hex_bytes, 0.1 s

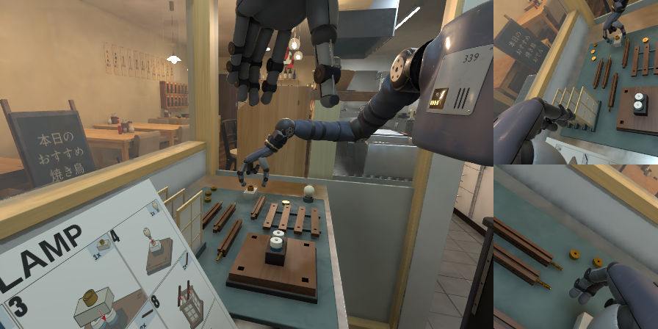R 32 288 877, 0 99 -16, -98 3 18, 56, tips 15 12 124, 23 83 126, 7 82 125, -10 40 66, -21 39 60. L 46 -6 288, 0 100 0, 45 0 -89, 96, tips 15 12 123, 21 -106 124, 4 -106 125, -13 -107 122, -28 -104 102. Base. Camera 380, 1 24 97, 100 -2 0

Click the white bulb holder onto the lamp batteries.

71E8518037E978682D6B9800800800800800800800800800800800800800800800800800800800800800000800800800800800800800800800800800800800800800800800800
